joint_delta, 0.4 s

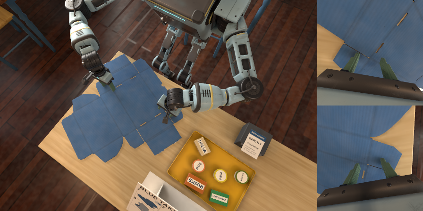R joints 113 34 -87 92 84 -77 56, 573 -136 22, 9 18 -98, 3 -98 -18, 60. L joints 104 47 -77 104 82 -83 55, 525 203 21, 6 -18 -98, 0 -98 18, 60. Torso joints 346. Base. Camera 776 349 946, -26 -20 -94, -54 84 -2

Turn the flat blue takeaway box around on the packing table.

R498492504466495508473501 L490505499546490502540501 B500500500
